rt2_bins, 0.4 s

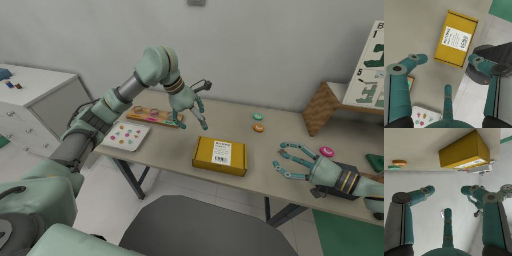R 488 -200 149, 53 79 -31, -54 60 59, 60, tips 0 -38 147, 33 19 146, -33 19 147. L 506 121 218, 15 -40 -91, -65 -73 21, 89, tips 0 53 146, 46 -27 147, -46 -26 147. Base. Head 16 45. Camera 104 21 596, 68 20 -71, 28 -96 0

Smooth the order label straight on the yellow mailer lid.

1 128 128 128 128 128 128 147 128 128 128 128 128 128 128 128 128 128 128 128 128 128 128 94 128 128 128 128 128 128 128 128 128 128 128 128 128 128
